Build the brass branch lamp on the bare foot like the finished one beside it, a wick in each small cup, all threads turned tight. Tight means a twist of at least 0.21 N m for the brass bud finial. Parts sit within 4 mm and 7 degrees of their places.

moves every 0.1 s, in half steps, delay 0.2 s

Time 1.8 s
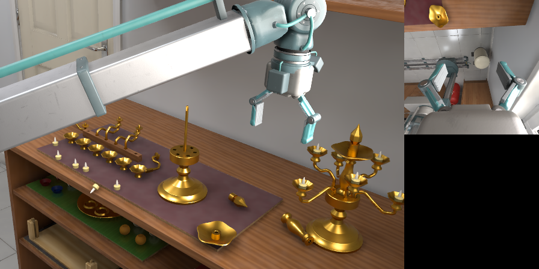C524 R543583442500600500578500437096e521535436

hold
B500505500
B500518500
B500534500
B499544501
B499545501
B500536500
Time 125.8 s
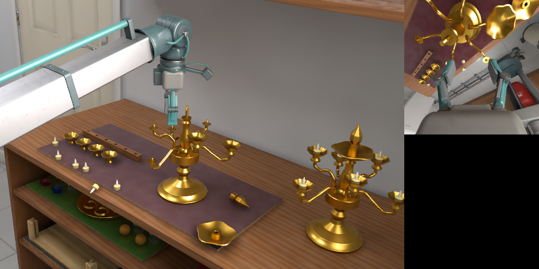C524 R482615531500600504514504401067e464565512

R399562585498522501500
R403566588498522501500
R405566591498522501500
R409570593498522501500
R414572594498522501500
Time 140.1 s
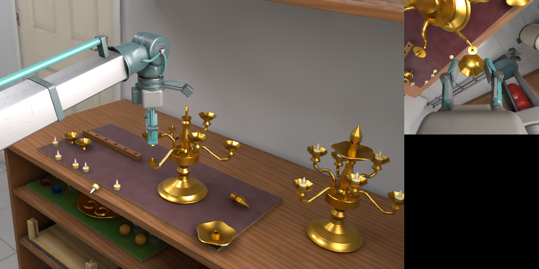C524 R476621514503600503522502402050e458570494

R503546498
R503556498502498499500
R503550500
R503540500
R501532502
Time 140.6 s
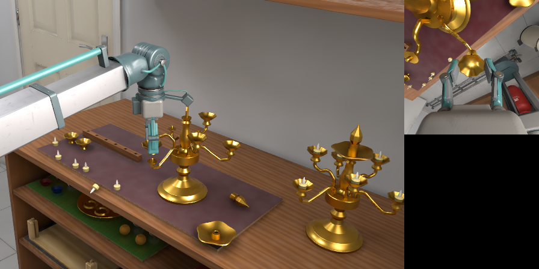C524 R476631514503600504523503403050e458578493

R500520500
R500510500
R500502500
hold
hold
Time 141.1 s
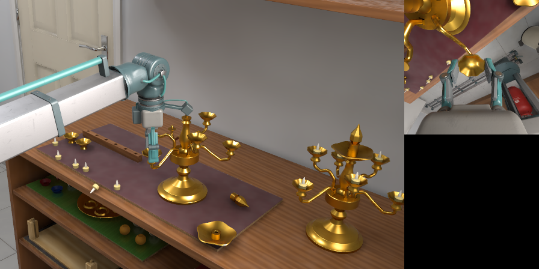C524 R476634514503600504523503403050e458581493

R500502500500500500513
hold
hold
hold
hold
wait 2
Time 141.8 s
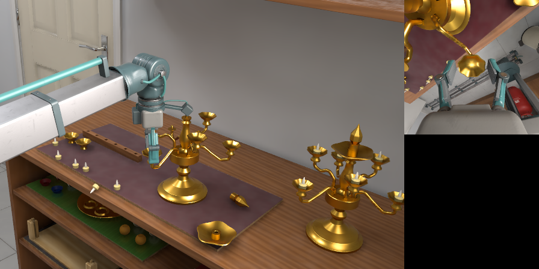C524 R476634514503600504523503403064e458581493

hold
R500476500
R498454504500498500500
R485442518500494500500
R472450537500486500503
R448474565497468500500
R430500588497450500500
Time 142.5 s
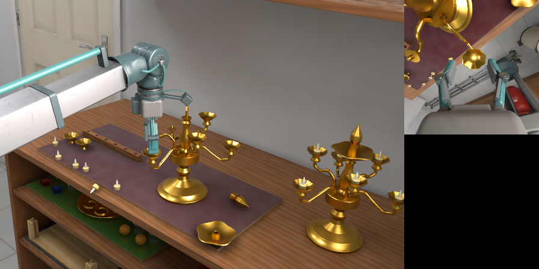C524 R474626517503600504526503404064e457574496

R418524603496436498500
R415540608496430498500
R415546608497428500500
R414552607497428500500
R414554607497428500500
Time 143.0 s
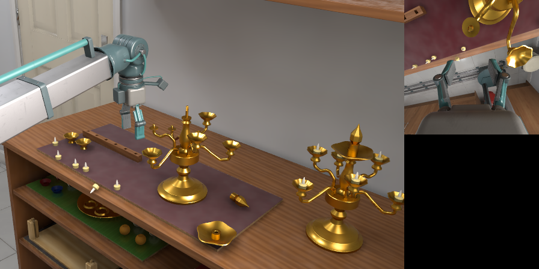C524 R455631541503600503571500430067e442578517

R414554607497428500500
R415554606498426501500
R415552606498426501500
R416554607498428501500
R415552608498428501500
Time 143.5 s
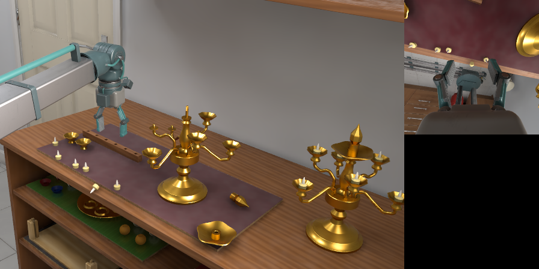C524 R436644565501600501598499480067e427588539

R415552608498428501500
R414552607498428501500
R414552607498432501500
R417552602498438501500
R432548584500456500500
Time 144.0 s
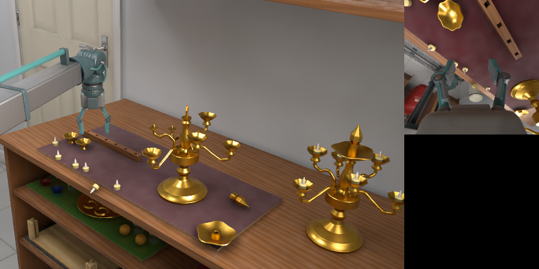C524 R417655590500600500594500534067e411599564

R450538562501476502500
R472524534
R489512515
hold
R499500498500500500500
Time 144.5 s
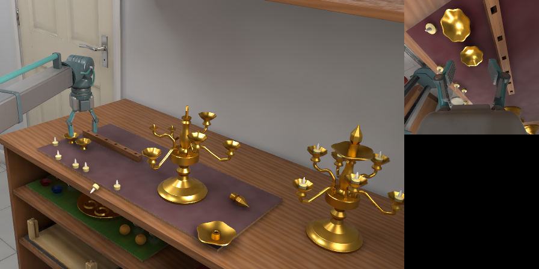C524 R408662600500600500587500548067e402605576

hold
R500502500
R502524499
R500548497
R500552497
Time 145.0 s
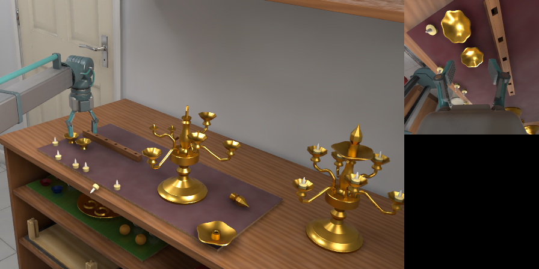C524 R408663600500600500587500548067e402607576

R499540498
R500520500
hold
hold
R500500500500500500460
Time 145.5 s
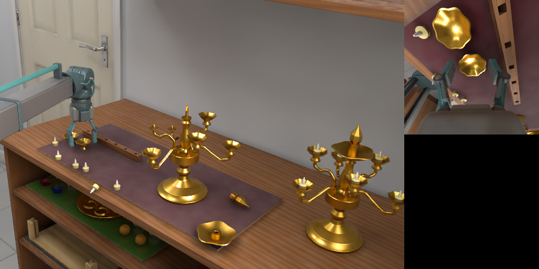C524 R408671600500600500587500548067e402613576

R500500500500500500460
R500500500500500500460
R500500500500500500460
R500500500500500500490
R500500500500500500490
